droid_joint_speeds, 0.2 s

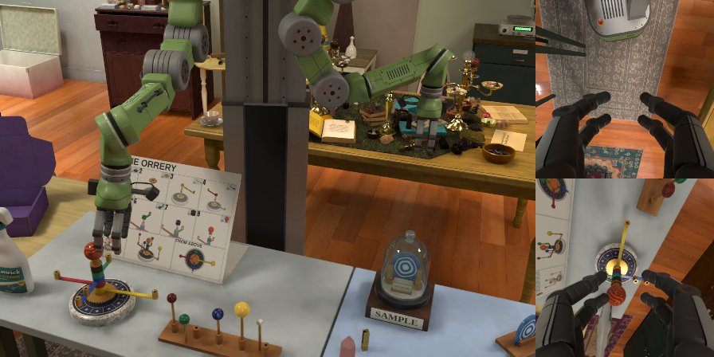R joints 5 6 64 22 24 -104 22, 589 -279 195, 7 -15 -99, 99 10 5, 48, tips 18 -32 146, 18 32 147, -18 31 146, -18 -32 147. L joints 102 -35 53 92 126 141 13, 22 479 195, 0 0 -100, -98 18 0, 40, tips 18 28 147, 18 -28 147, -18 -28 147, -18 28 146. Torso joints 804. Base. Camera 1533 123 847, -88 -6 -46, -7 100 0

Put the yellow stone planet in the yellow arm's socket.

[-0.66, -0.03, -0.24, 0.16, -0.77, 0.27, -0.36, 0.62, 0.000, 0.000, 0.000, 0.000, 0.000, 0.000, 0.000, 0.000, 0.000, 0.000, 0.000, 0.000, 0.00, -0.01, 0.00, 0.01, 0.00, 0.00, 0.00, 0.68, 0.000, 0.000, 0.000, 0.000, 0.000, 0.000, 0.000, 0.000, 0.000, 0.000, 0.000, 0.000, 0.000, 0.000, 0.000, 0.00]
